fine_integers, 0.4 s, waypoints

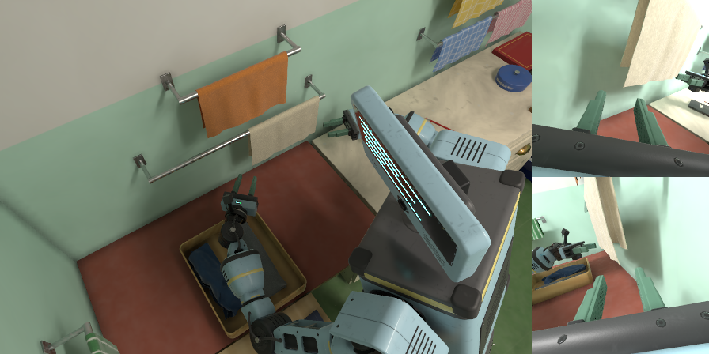R 487 -369 167, 66 75 1, 75 -66 -1, 40. L 611 -32 164, 37 -93 -1, -93 -37 2, 40. Base. Camera 142 491 1220, 33 -45 -83, -83 -56 -3
48735,-36917,16743,-17118,-7596,-17235,3968,61097,-3227,16375,14913,-9950,14627,3970,0,0,0

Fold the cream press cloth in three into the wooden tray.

52361,-32836,17325,-17274,-7530,-17223,3968,62883,-8898,17054,14876,-10029,14677,3970,2,-5,-2
